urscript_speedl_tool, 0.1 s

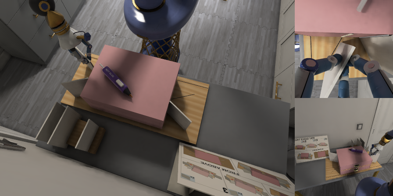R -285 663 438, 27 93 -24, -71 2 -71, 0, tips 0 -11 146, 4 3 146, -6 3 145. Base. Camera 807, -4 93 36, 100 4 0

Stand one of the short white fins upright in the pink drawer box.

speedl(in_tool([0.031, -0.018, 0.034, 0.00, 0.00, -0.11]), a=5)
rq_move(216)
set_thumb([0.000, 0.000, 0.000])
set_index([0.000, 0.000, 0.000])
set_middle([0.000, 0.000, 0.000])
set_base([0.000, 0.000, 0.00])
